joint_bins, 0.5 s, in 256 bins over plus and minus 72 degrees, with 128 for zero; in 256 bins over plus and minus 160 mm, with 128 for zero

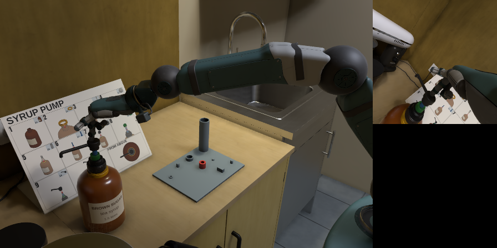R joints -34 27 77 19 6, 646 419 1072, 25 25 -93, 82 45 34, 0, tips 52 87 90, 15 60 127, 6 44 74. Torso joints 507. Camera -4 781 1500, 61 -64 -48, -72 -69 0

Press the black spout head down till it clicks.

128 129 129 126 128 0 127 128 128 130 121 125 128 128 128 128
